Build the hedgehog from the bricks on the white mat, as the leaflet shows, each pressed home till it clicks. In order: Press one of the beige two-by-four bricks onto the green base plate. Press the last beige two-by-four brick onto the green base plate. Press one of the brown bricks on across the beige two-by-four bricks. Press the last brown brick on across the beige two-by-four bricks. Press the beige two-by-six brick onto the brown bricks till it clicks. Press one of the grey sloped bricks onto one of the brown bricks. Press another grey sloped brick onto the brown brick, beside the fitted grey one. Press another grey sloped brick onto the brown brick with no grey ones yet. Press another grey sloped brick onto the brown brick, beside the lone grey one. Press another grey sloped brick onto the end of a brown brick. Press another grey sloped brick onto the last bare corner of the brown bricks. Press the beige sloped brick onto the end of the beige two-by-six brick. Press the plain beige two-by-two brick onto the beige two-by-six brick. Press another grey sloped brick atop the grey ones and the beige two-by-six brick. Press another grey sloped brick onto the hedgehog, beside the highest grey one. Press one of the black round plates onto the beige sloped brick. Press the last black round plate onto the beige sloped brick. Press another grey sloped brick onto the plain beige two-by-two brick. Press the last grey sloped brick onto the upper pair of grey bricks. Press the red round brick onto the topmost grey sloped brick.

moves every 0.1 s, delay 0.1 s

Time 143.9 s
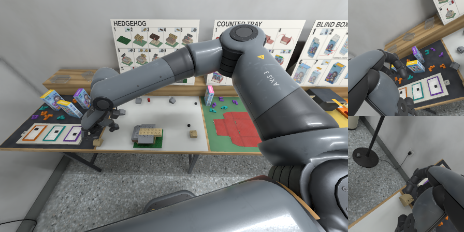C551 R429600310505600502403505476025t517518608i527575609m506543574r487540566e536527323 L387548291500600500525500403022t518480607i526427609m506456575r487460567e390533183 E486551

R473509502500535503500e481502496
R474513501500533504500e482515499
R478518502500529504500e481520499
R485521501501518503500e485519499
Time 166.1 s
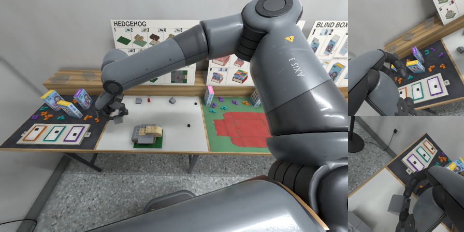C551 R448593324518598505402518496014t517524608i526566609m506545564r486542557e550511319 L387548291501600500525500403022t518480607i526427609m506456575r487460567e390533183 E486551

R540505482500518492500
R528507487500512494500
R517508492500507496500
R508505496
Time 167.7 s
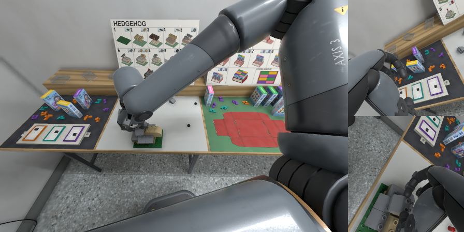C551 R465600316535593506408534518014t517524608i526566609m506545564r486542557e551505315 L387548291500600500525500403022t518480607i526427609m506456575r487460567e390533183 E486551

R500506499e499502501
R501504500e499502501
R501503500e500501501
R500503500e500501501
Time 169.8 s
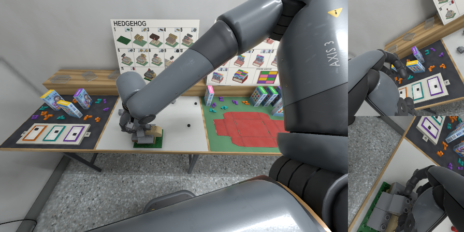C551 R466602316535593506408534518023t517519608i526573609m506544572r487541565e551506316 L387548291500600500525500403022t518480607i526427609m506456575r487460567e390533183 E486551

R500496500m500500502
R499491500
R497490500499500504500
R495492500498501508500
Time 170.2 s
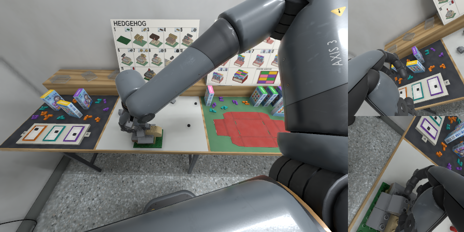C551 R465600316534594506407533518022t517520607i526573609m506544575r487540566e553505315 L387548291500600500525500403022t518480607i526427609m506456575r487460567e390533183 E486551

R495496501498502511500
R494500502498502513500
R495504501498502511500
R497507500499501507500
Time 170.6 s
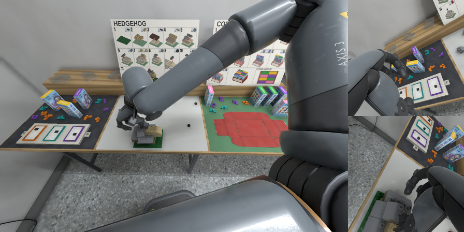C551 R462599316518598502404518520022t517520607i526573609m506544575r487540566e559509317 L387548291500600500525500403022t518480607i526427609m506456575r487460567e390533183 E486551

R498508500e501505503
R499508499500500501500e498503502
R499507499e498503502
R500507500
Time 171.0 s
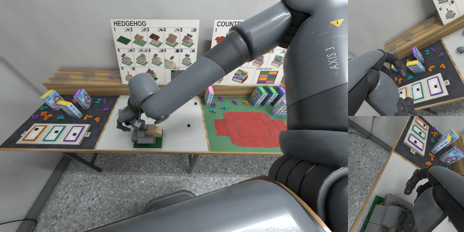C551 R461602316514599501403513520022t517520607i526573609m506544575r487540566e559510317 L387548291500600500525500403022t518480607i526427609m506456575r487460567e390533183 E486551

R501509501t501499501
R501510500
R500512500t502499502
R500514501
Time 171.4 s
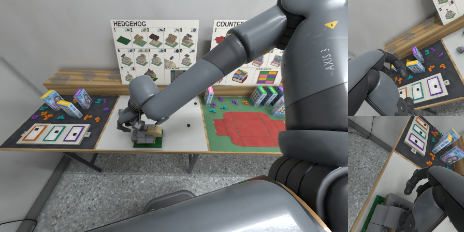C551 R461603317514599502403513520022t517520606i526573609m506544575r487540566e557511319 L387548291500600500525500403022t518480607i526427609m506456575r487460567e390533183 E486551

R501515501
hold
R500515501
Rt502499503 L498501502
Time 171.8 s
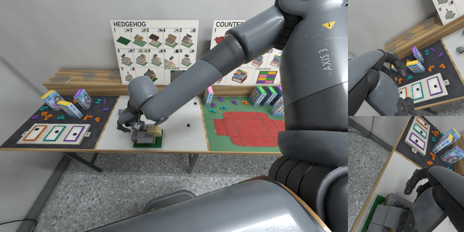C551 R460603317515599502403514520022t516520606i526573609m506544575r487540566e557511319 L387548292500600500525500403022t518480607i526427609m506456575r487460567e390533184 E486551

hold
Rt503500504
hold
R501515502499500502500
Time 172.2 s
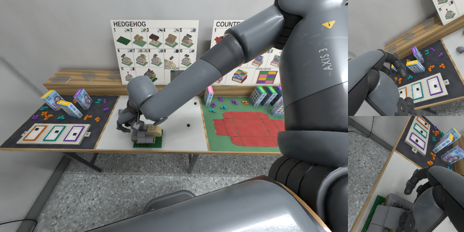C551 R460603317515599502403514520023t516519606i526573609m506544575r487540566e556511319 L387548291500600500525500403022t518480607i526427609m506456575r487460567e390533184 E486551

L498501503
Rt503501504
R502508501
R502499501t504502504
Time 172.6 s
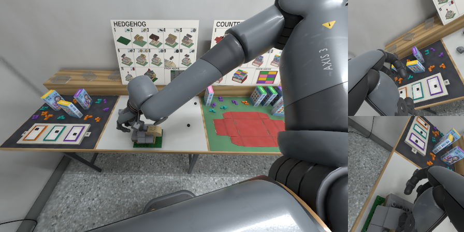C551 R460603317515599502403514520023t517518607i526573609m506544575r487540566e557511319 L387548291500600500525500403022t518480607i526427609m506456575r487460567e390533184 E486551

R502493501
R501489501
R496483506500503501500t499500499e500490495
R490481513500506501500t497500498e493489495
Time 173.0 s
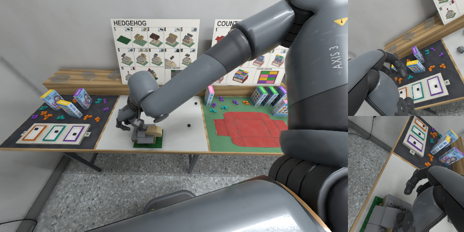C551 R460598317514599501403513522022t520520610i526573609m506544575r487540566e559508316 L387548291500600500525500403022t518480607i526427609m506456575r487460567e390533183 E486551

R481485523500515502500
R475492531500525502500t498499498
R473498536501533503500
R472501537502536503500
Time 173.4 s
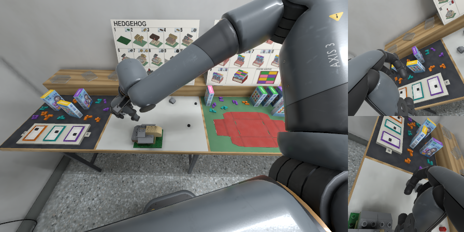C551 R451594329510599497416510553022t517520608i526573609m506544575r487540566e551508317 L387548291500600500525500403022t518480607i526427609m506456575r487460567e390533183 E486551

R472503537502538503500e460506501
R471505536503538503500e456508498
R471509536504538503500e452513496
R472514535504538503500e450519494
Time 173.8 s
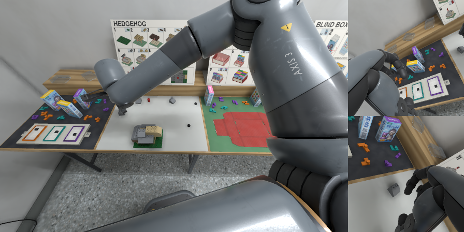C551 R438596345503600496457505590022t517519607i526573609m506544575r487540566e532512316 L387548291500600500525500403022t518480607i526427609m506456575r487460567e391533183 E486551

R476521530504534502500
R480528524504527501500
R487528516503517500500
R495525507
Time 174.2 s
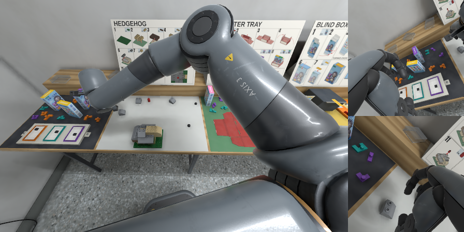C551 R429606356500600499496501600023t517519607i526573609m506544575r487540566e514525314 L387548291500600500525500403022t518480607i526427609m506456575r487460567e391533183 E486551

R499516502
R500506500501500501500
hold
R500500500500500500500
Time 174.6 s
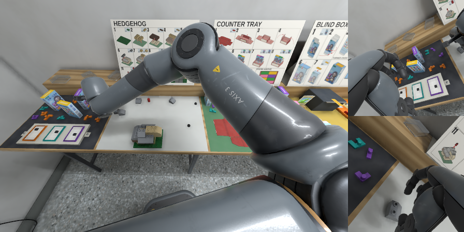C551 R429610357500600500497500600023t517519607i526573609m506544575r487540566e513528314 L387548291500600500525500403022t518480607i526427609m506456575r487460567e390533183 E486551

hold
hold
R500506500
R499514500500501500500
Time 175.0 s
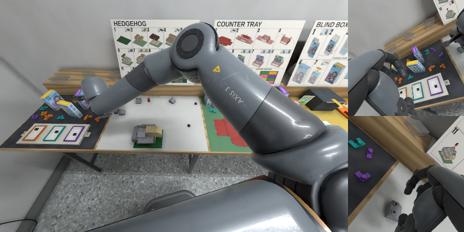C551 R428611357500600500497500600023t517519607i526573609m506544575r487540566e512528314 L387548291500600500525500403022t518480607i526427609m506456575r487460567e390533183 E486551

R499517500e494508498
R499516500
R500512500
R501509500
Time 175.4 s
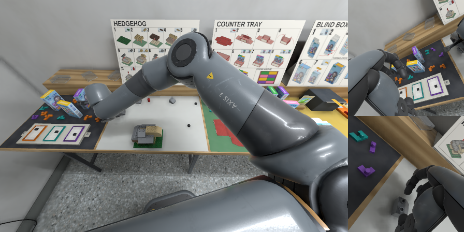C551 R428618357500600500498500600023t517519607i526573609m506544575r487540566e510532313 L387548291500600500525500403022t518480607i526427609m506456575r487460567e391533183 E486551

R500505500
hold
hold
Rt500501500i500498499
R501500500t500505500i499495499
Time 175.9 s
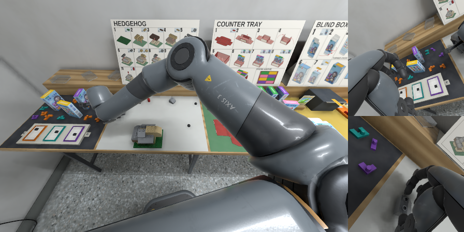C551 R428619357500600500498500600023t517519607i526573609m506544575r487540566e510533313 L387548291500600500525500403022t518480607i526427609m506456575r487460567e391533183 E486551

hold
Ri500495500
Rt500502500i500496500
Rt500498500i500500501
